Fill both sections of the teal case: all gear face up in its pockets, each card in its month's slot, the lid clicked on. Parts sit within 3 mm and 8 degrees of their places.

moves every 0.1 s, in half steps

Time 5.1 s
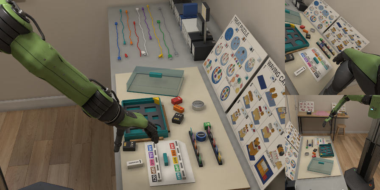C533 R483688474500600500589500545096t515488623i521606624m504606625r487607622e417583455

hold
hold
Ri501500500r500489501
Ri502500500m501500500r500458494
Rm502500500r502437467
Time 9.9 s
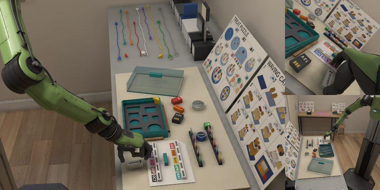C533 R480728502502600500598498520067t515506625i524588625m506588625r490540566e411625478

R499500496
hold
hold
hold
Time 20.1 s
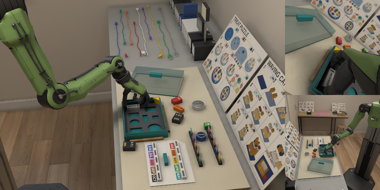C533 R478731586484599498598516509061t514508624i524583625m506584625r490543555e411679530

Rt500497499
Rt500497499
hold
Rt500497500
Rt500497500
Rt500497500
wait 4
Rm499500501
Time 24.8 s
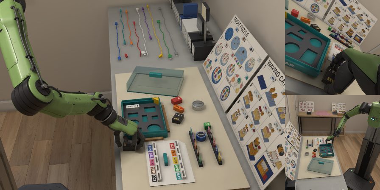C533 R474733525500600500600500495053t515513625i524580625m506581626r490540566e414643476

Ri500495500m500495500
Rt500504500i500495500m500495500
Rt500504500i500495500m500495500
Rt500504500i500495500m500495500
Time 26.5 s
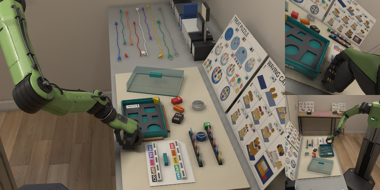C533 R474730525501600500600499495042t515517625i524574625m506575626r490541557e416639475

R500454500
R500462500
R498476499
R497488501
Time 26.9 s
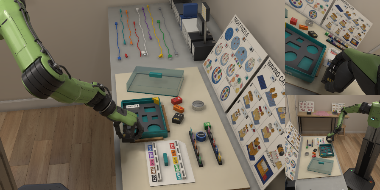C533 R475722525502600500600498495042t515517625i524574625m506575626r490542556e426627474

R497496501
hold
hold
hold
B500500504
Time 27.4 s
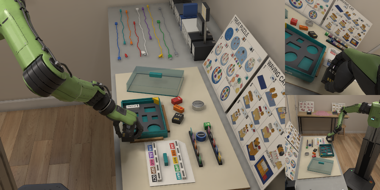C533 R474722525502600500600499495042t515517625i524574625m506575626r490542556e426626474

B500500515
B500500532
B500500549
R500498504 B500500561
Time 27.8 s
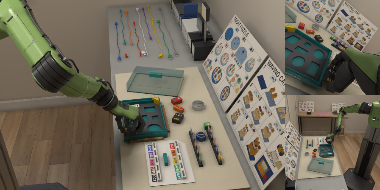C533 R476722533502600501600498501042t515517625i524574625m506575626r490542556e433626481

R500498504500498500500 B500500568
B500500572
B500500570
B500500564
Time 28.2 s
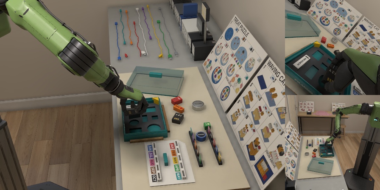C533 R479722564501600501597499524042t515517625i524574625m506575626r490542556e447626501

B500500553
B500500541
B500500524
R500500497
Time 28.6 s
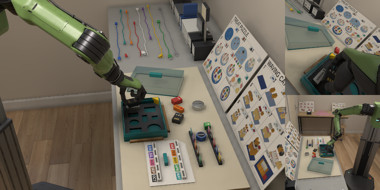C533 R477722582501600501593499536042t515517625i524574625m506575626r490542556e454626515

R500500497500502500500
hold
hold
hold
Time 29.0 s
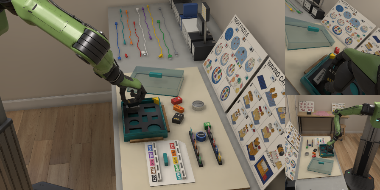C533 R477722581501600501594499535042t515517625i524574625m506575626r490542556e453626515

E499500
E486499
E458498
E426496
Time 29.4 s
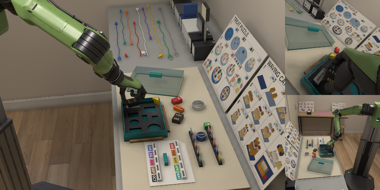C533 R477722581501600501594499535042t515517625i524574625m506575626r490542556e453626515

E402495
E398495
E416496
E448497
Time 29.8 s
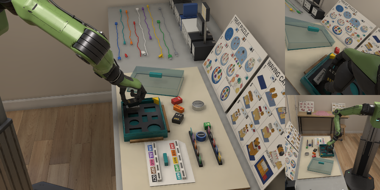C533 R477722581501600501594499535042t515517625i524574625m506575626r490542556e453626515

hold
hold
hold
hold
hold
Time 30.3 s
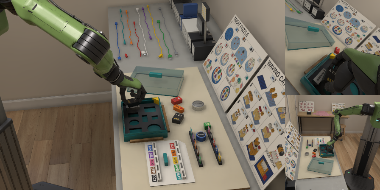C533 R477722581501600501594499535042t515517625i524574625m506575626r490542556e453626515

hold
R524502503501510494500
R550506507503520488500
R562510507503524488500
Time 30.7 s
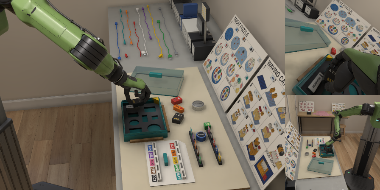C533 R483723582506600502596494526042t515517625i524574625m506575626r490542556e451631514

R560512507503524488500
R552510505502522492500
R540506505501518494500
R524500503501510496500
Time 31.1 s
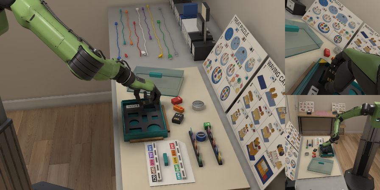C533 R493725582512599501599488512042t515517625i524574625m506575626r490542556e447641517

R512498503500504498500
hold
hold
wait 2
R500500500500502500500
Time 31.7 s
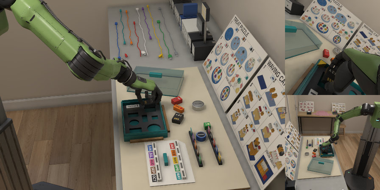C533 R494725583512599501599488511042t515517625i524574625m506575626r490542556e447641517

hold
R500498500
hold
hold
hold
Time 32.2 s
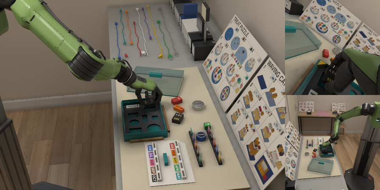C533 R494725583513599501599487511042t515517625i524574625m506575626r490542556e447642517

R498504500
R498516500e500518500
R500530500e502530500
R500534500e502534500
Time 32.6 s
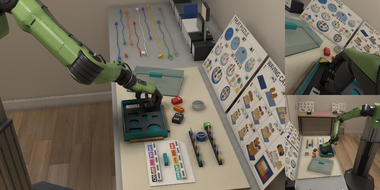C533 R494728582512599501599488511042t515517625i524574625m506575626r490542556e446645517

R500524500e502524500
hold
hold
hold
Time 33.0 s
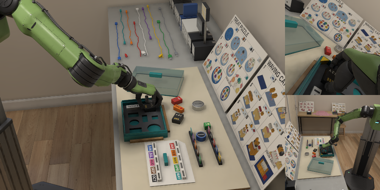C533 R495730583513599501599487510042t515517625i524574625m506574625r490542556e447647517

R498506500
R496506499
hold
R496506499
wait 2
Rt501512498i499494499m500495498r500501500
Rt500504500i500498500m500498500
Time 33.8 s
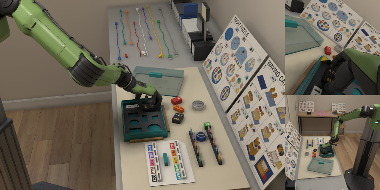C533 R494730582513599501599487510043t515517624i524574625m506574625r490543556e447647517

Rt500499500i500501500m500501500r500499500
Rt500498500i500502500m500502500r500499500
Rt500497500i500503500m500504500
Rt500497500i500504500m500505500
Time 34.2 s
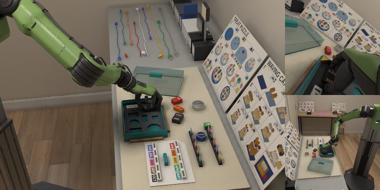C533 R494730582513599501599487510048t515513625i524577626m506575625r490542556e447647517

Rt500497500m500505500
Rt500499500m500506501
Rm500506501
hold
Rm500506501
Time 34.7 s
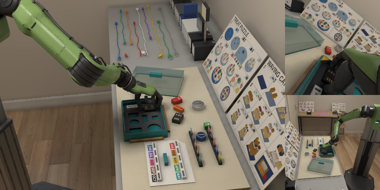C533 R494730583513599501599487510052t515512625i524579626m506579625r490542556e447647517

hold
hold
R498488500500500498500t500509500i500495500m500496500r500498510
R500472500501498496500t500512500m500495500
R504470501498486498500t500505500i500494500
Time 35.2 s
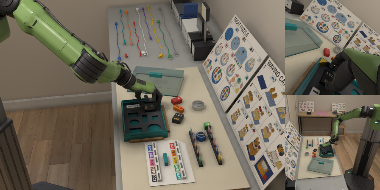C533 R494727583514599502598486512039t515521625i524575626m506575626r490540565e449644517

R510480500494476499500t500505500i500494500m500494500
R518486500492470498500t500503499i500498499m500498499
R529490500492468500500t500509498i499497499m500496499r500501498
R539492498492468500500t500501500m500499500r500501500
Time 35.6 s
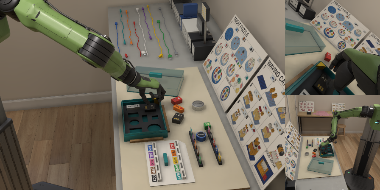C533 R499724582515599499593486534029t515527624i523570625m506571625r490541565e456632519

R548494496491468502500t500504499i500496500m500496499r500500499
R559494492491468502500t500497501i500500501m500499501r500500501
R565494485493470505500
R567494475494472509500m500501500r500500501
